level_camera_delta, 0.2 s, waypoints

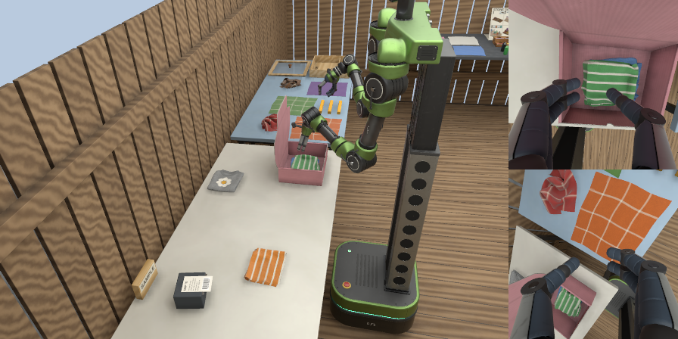R 360 1008 2253, -34 92 17, 91 28 30, 40, tips 0 -29 146, 12 28 146, -12 28 147. L 178 1106 1814, -25 97 7, 25 0 97, 38, tips 0 28 145, 12 -27 146, -12 -27 147. Base. Camera 1299, -4 56 82, 100 7 0

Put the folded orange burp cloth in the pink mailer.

R500500500500500500499t500500500i500500500m500500500 L487503454500500500499t500499500i500500500m500500500 B500500500
